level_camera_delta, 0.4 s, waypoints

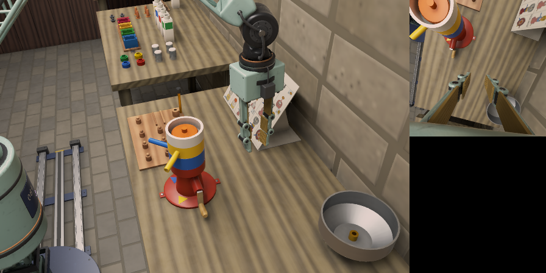R 119 685 834, 3 100 -4, 89 -1 45, 45. Camera 974, -3 62 78, 100 4 0

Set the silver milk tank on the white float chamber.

R632550438494479495500
